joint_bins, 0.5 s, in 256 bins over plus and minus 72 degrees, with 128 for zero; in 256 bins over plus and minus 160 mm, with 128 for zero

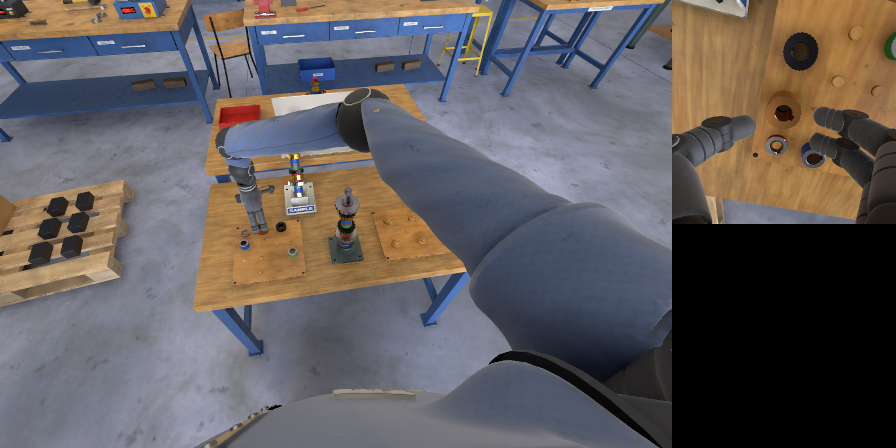R joints 79 -3 -112 56 -65 2 -37, 850 150 68, 0 1 -100, -99 -14 0, 57, tips 0 -41 166, 15 39 167, -15 39 167. Torso joints 892. Base. Head -11 52. Camera 133 -16 929, 60 -11 -80, -18 -98 0

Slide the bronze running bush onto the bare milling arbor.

126 126 126 125 129 127 126 95 128 128 128 128 128 128 128 128 128 128 128 128 128 128 128
